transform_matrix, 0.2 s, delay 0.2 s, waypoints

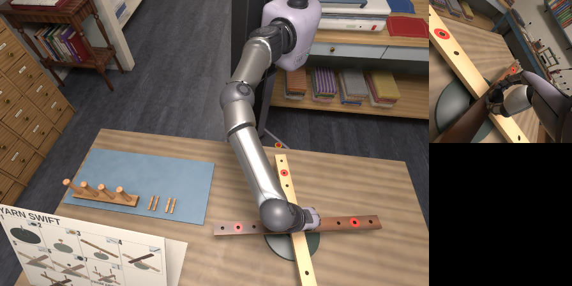R 499 -442 97, 0 1 -100, 49 87 1, 31, tips 13 17 105, 20 59 106, 6 64 105, -8 34 55. Base. Camera 507 -710 756, -46 33 -83, 63 77 -5
matrix: -0.871 0.491 0.002 0.499 0.491 0.871 0.006 -0.442 0.001 0.006 -1.000 0.097; gripper: 0.031; thumb: 0.013 0.017 0.105; index: 0.020 0.059 0.106; middle: 0.006 0.064 0.105; ring: -0.008 0.034 0.055
base: 0.000 0.000 0.000

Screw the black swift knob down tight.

matrix: -0.487 0.874 -0.008 0.499 0.874 0.487 0.004 -0.442 0.007 -0.005 -1.000 0.097; gripper: 0.011; thumb: 0.015 0.037 0.099; index: 0.019 0.050 0.103; middle: 0.005 0.053 0.102; ring: -0.008 0.034 0.052
base: 0.000 0.000 0.001
